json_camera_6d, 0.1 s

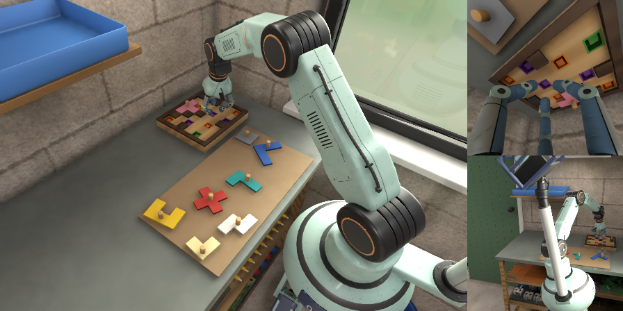R -65 -170 1110, -11 53 84, -96 -27 4, 29, tips 0 -22 147, 19 11 146, -19 11 146. Base. Camera 737, 7 -72 -69
{"arm": {"position": [-0.065, -0.170, 1.110], "rotation": [-0.244, 0.808, -0.536, -0.963, -0.266, 0.037], "gripper": 0.029, "thumb": [0.000, -0.022, 0.147], "index": [0.019, 0.011, 0.146], "middle": [-0.019, 0.011, 0.146]}, "base": [0.000, 0.000, 0.000]}

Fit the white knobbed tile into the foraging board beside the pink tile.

{"arm": {"position": [-0.051, -0.123, 1.062], "rotation": [-0.317, 0.777, -0.544, -0.947, -0.285, 0.145], "gripper": 0.029, "thumb": [0.000, -0.023, 0.147], "index": [0.020, 0.012, 0.146], "middle": [-0.019, 0.012, 0.146]}, "base": [0.000, 0.000, 0.000]}
